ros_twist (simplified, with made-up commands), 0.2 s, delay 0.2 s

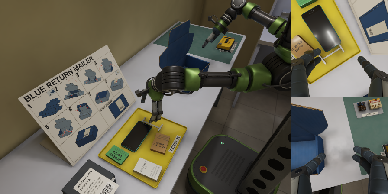R 455 -189 155, 42 -3 -91, 7 -100 7, 69, tips 0 -45 146, 12 43 147, -12 40 146. L 388 409 85, 17 11 -98, 90 -41 11, 92, tips 0 55 146, 12 -54 147, -12 -54 147. Base. Camera 13 850 667, 50 -56 -66, -74 -67 1

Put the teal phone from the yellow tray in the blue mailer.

right_twist: {linear: {x: 0.000, y: 0.000, z: 0.000}, angular: {x: 0.00, y: 0.00, z: 0.00}}
right_gripper: {position: 0.035}
right_thumb: {thumb_x: 0.000, thumb_y: 0.038, thumb_z: 0.000}
right_index: {index_x: 0.000, index_y: -0.035, index_z: 0.000}
right_middle: {middle_x: 0.000, middle_y: -0.025, middle_z: 0.000}
left_twist: {linear: {x: -0.041, y: 0.164, z: -0.038}, angular: {x: -0.31, y: 0.26, z: 0.85}}
left_gripper: {position: 0.088}
left_thumb: {thumb_x: 0.000, thumb_y: -0.010, thumb_z: 0.005}
left_index: {index_x: 0.000, index_y: 0.000, index_z: 0.000}
left_middle: {middle_x: 0.000, middle_y: 0.000, middle_z: 0.000}
cmd_vel: {linear: {x: 0.000, y: 0.000}, angular: {z: 0.00}}
